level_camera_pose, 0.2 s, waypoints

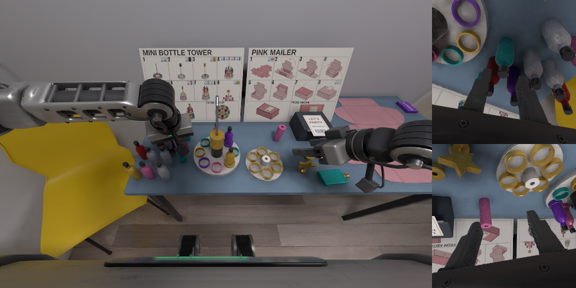R 267 345 251, -28 79 55, -89 0 -45, 61. L -127 371 286, -8 97 25, -95 0 -30, 35. Base. Head 0 53. Camera 489, 0 80 61, 100 0 0
R567586313472579555411500455061 L468593322492597525405500470035 B500500500 E500500

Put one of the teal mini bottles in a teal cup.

R566586313 L468598323
